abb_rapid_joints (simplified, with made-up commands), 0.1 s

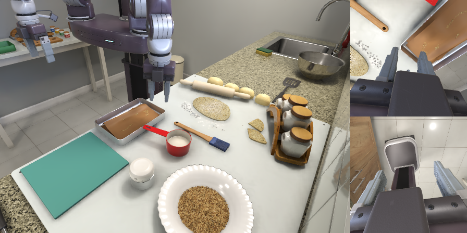R joints -12 9 25 125 0 20 12, 324 -132 152, 0 0 -100, 0 -100 0, 94. L joints 44 18 29 121 4 12 -24, 263 383 103, 1 -1 -100, 40 -92 1, 40. Torso joints 828. Base. Camera 749 699 458, -71 -37 -60, -49 87 4
T_ROB_R: MoveAbsJ [-12.0,9.3,25.4,125.4,0.2,20.1,11.8], v10, fine, tool0;
T_ROB_R: g_MoveTo 94.0;
T_ROB_L: MoveAbsJ [44.3,18.0,29.2,120.6,3.9,12.3,-24.4], v10, fine, tool0;
T_ROB_L: g_MoveTo 39.7;
Set_torso [827.6];
Set_base [0.0,0.0,0.0];

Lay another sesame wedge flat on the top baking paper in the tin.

T_ROB_R: MoveAbsJ [-12.1,9.3,25.4,125.4,0.0,20.1,12.1], v10, fine, tool0;
T_ROB_L: MoveAbsJ [52.5,20.2,28.1,117.8,1.4,14.0,-20.2], v400, fine, tool0;
T_ROB_L: g_MoveTo 42.7;
